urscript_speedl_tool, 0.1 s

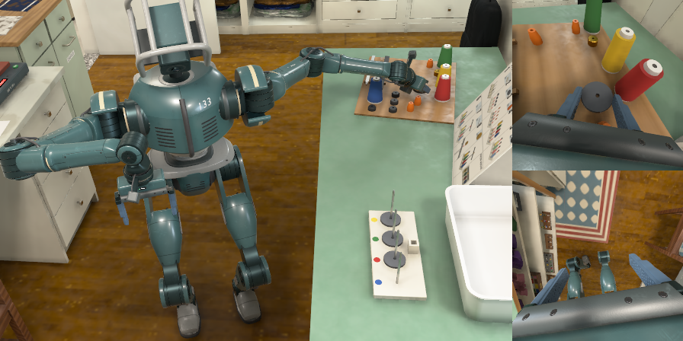R -335 958 1023, 0 100 0, -97 0 -23, 110. L 530 1115 1804, 55 65 53, 69 1 -72, 55. Base. Camera 1168, -4 63 77, 100 7 0

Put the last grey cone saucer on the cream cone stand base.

speedl(in_tool([0.000, 0.000, 0.000, 0.00, 0.00, 0.00]), a=5) # right
rq_move(0) # right
speedl(in_tool([-0.077, 0.106, -0.174, -0.16, 0.01, 0.15]), a=5) # left
rq_move(150) # left
set_base([0.000, 0.000, 0.00])
